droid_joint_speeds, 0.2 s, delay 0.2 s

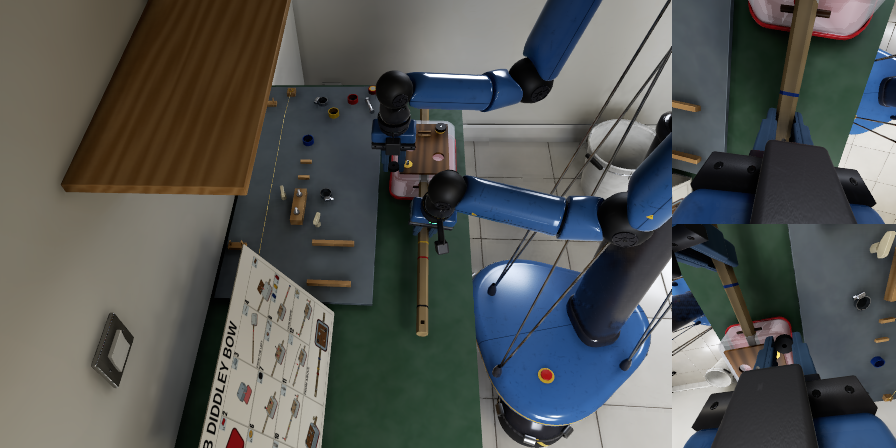R joints -7 9 101 0 -110 -68, 483 -167 136, 0 0 -100, 96 -27 0, 25. L joints -28 5 89 13 -81 -79, 444 -30 53, 9 -30 -95, -95 25 -17, 23. Torso joints 816. Base. Camera 687 723 1142, -4 -60 -80, -98 16 -8

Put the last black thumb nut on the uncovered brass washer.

[0.08, -0.18, 0.22, -0.01, -0.05, -1.58, 0.79, 0.00, 0.00, 0.00, 0.00, 0.00, 0.00, 0.87, 0.000, 0.000, 0.000, 0.00]
